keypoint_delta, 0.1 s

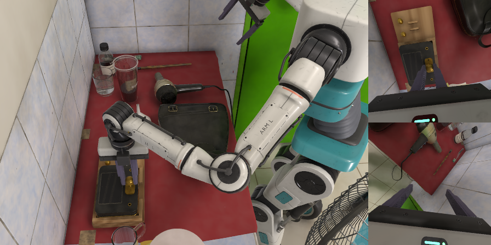R 191 758 1250, -44 86 24, -56 -48 67, 112. L -152 882 628, 0 100 0, 100 0 7, 23. Base. Camera 982, 1 72 70, 100 -1 0

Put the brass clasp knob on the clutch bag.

L500505499477500498523500502 B500500500
